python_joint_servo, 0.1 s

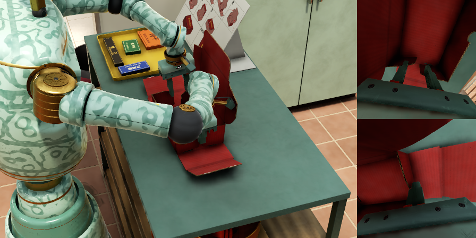R joints 89 29 -102 94 105 -85 87, 490 -115 52, 1 5 -100, 7 -100 -5, 0. L joints 81 29 -86 100 103 -105 17, 486 106 87, 7 -1 -100, -100 -5 -7, 43. Torso joints 298. Base. Camera 41 -1409 1228, 22 75 -63, 96 -29 -2
right.servo_j([1.553, 0.514, -1.773, 1.649, 1.837, -1.481, 1.526])
right.gripper.move(0.000)
left.servo_j([1.413, 0.512, -1.496, 1.750, 1.796, -1.826, 0.291])
left.gripper.move(0.043)
torso.move(0.298)
base.move(0.000, 0.000, 0.000)

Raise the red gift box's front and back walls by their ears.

right.servo_j([1.551, 0.551, -1.762, 1.656, 1.842, -1.474, 1.489])
left.servo_j([1.396, 0.504, -1.497, 1.729, 1.780, -1.813, 0.274])
